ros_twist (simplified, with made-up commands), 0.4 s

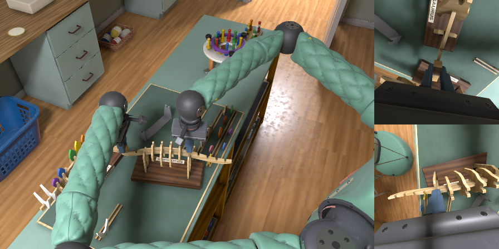R 597 167 177, 1 0 -100, 77 63 1, 0. L 783 319 141, 0 0 -100, -63 78 0, 18. Camera 77 653 1069, 50 -46 -73, -67 -74 0

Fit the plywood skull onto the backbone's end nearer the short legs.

right_twist: {linear: {x: 0.000, y: 0.000, z: 0.000}, angular: {x: 0.00, y: 0.00, z: 0.00}}
right_gripper: {position: 0.000}
left_twist: {linear: {x: 0.001, y: -0.001, z: 0.007}, angular: {x: 0.02, y: -0.01, z: 0.00}}
left_gripper: {position: 0.036}
